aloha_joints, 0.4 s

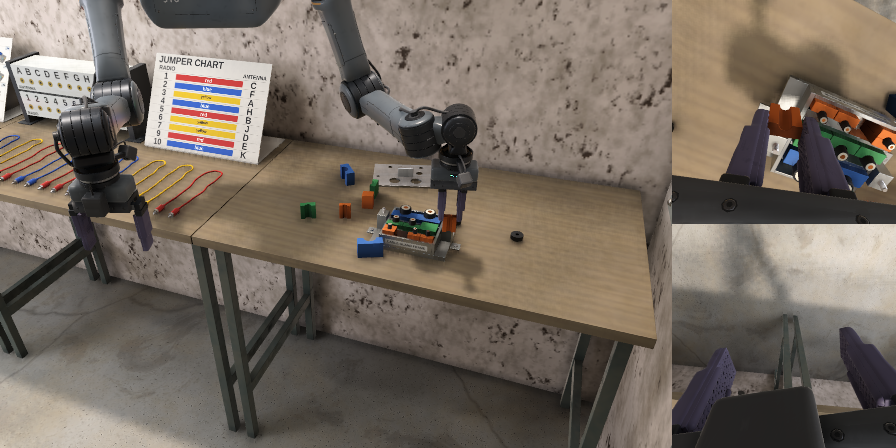R joints 29 -10 -12 78 -7 -109 23, 565 -81 219, 0 0 -100, 0 -100 0, 94. L joints -5 14 26 97 61 -107 88, 302 539 118, 0 1 -100, -10 -99 -1, 28. Torso joints 707. Base. Camera 1354 363 775, -84 -6 -55, -6 100 -3
[-0.091, 0.250, 0.451, 1.688, 1.070, -1.863, 1.544, 0.30, 0.505, -0.171, -0.217, 1.362, -0.128, -1.895, 0.394, 1.00, 0.707, 0.000, 0.000, 0.000]

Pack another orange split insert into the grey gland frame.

[-0.259, 0.170, 0.356, 1.906, 1.049, -1.858, 1.485, 0.00, 0.504, -0.171, -0.218, 1.364, -0.128, -1.895, 0.395, 1.00, 0.707, 0.000, 0.000, 0.000]
